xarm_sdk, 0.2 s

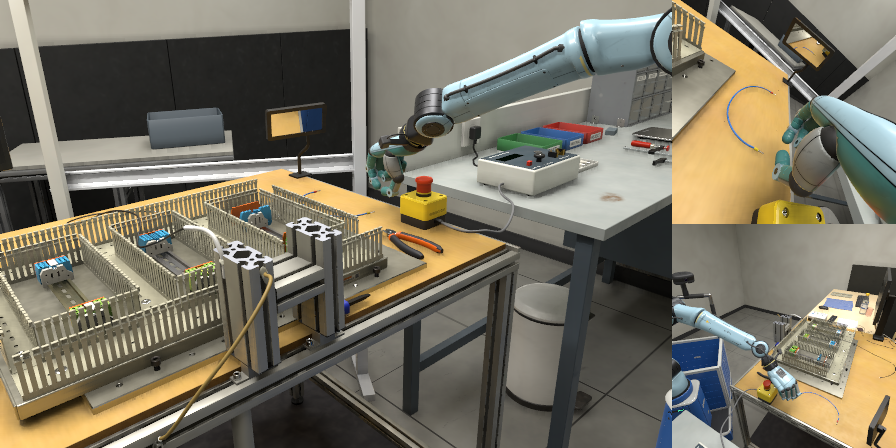R 670 648 39, 15 9 -98, 82 54 18, 4, tips 21 40 128, 22 72 129, 7 52 88, -12 48 79, -26 46 71. Camera -552 633 436, 93 9 -36, 9 -100 -3
arm.set_servo_cartesian([670.4, 648.0, 39.0, 169.7, 0.3, 123.3])
arm.set_gripper_position(33)
arm.move_thumb(20.6, 39.7, 128.1)
arm.move_index(21.6, 72.1, 129.5)
arm.move_middle(7.4, 51.8, 88.2)
arm.move_ring(-11.7, 47.8, 78.7)
arm.move_little(-25.6, 46.4, 70.9)

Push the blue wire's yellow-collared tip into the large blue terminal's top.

arm.set_servo_cartesian([668.0, 660.9, 15.3, 176.6, 0.1, 124.7])
arm.move_index(21.5, 72.3, 129.6)
arm.move_ring(-11.7, 47.9, 78.9)
arm.move_little(-25.4, 46.5, 70.9)
